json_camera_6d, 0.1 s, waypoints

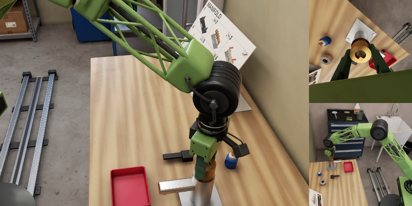R 124 162 764, 0 78 62, -53 53 -66, 48. Camera 1616, 0 -78 -63
{"arm": {"position": [0.124, 0.162, 0.764], "rotation": [0.847, 0.333, -0.413, -0.531, 0.526, -0.665], "gripper": 0.048}}

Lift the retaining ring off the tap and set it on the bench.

{"arm": {"position": [0.125, 0.145, 0.750], "rotation": [0.841, 0.338, -0.422, -0.540, 0.521, -0.661], "gripper": 0.039}}
